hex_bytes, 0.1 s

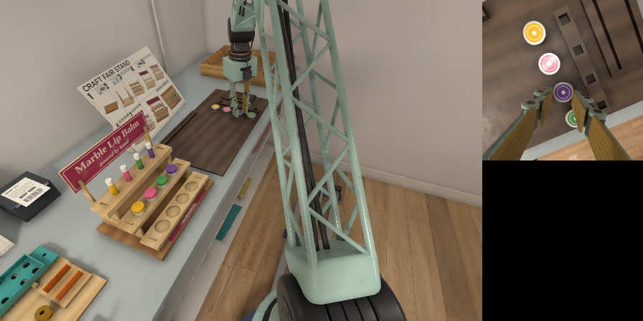R -4 599 960, 0 100 0, 82 0 57, 40. Base. Head -38 44. Camera 1443, 0 70 72, 100 0 0

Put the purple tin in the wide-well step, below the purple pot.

7FB7FD7DA800800800D36800800800800800
